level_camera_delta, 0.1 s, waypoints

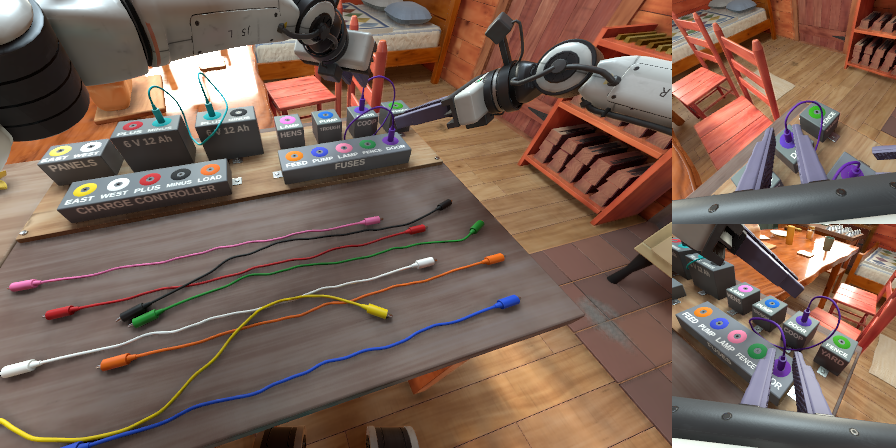R 147 264 527, -61 54 58, 68 -2 73, 25. L 45 220 619, 33 58 74, 91 2 -41, 25. Base. Head 0 49. Camera 378, 0 75 66, 100 0 0

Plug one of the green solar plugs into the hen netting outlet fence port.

R516451482499483475500 L471463438484510517500 B500500500 E499499
